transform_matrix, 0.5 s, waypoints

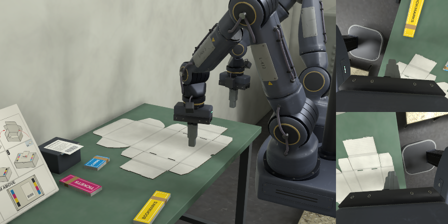R 358 -219 943, 1 0 -100, -98 18 0, 0. L 358 182 942, 0 0 -100, 98 18 0, 0. Base. Camera -102 1300 1483, 41 -84 -34, -90 -44 1
right matrix: -0.178 -0.984 0.006 0.358 -0.984 0.178 0.003 -0.219 -0.004 -0.005 -1.000 0.943; gripper: 0.000
left matrix: -0.177 0.984 0.002 0.358 0.984 0.177 -0.002 0.182 -0.002 0.001 -1.000 0.942; gripper: 0.000
base: 0.000 0.000 0.000

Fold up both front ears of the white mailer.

right matrix: -0.178 -0.984 0.005 0.359 -0.984 0.178 0.003 -0.220 -0.004 -0.004 -1.000 0.943
left matrix: -0.177 0.984 -0.002 0.359 0.984 0.177 -0.002 0.181 -0.002 -0.002 -1.000 0.942
base: 0.099 -0.009 -0.138
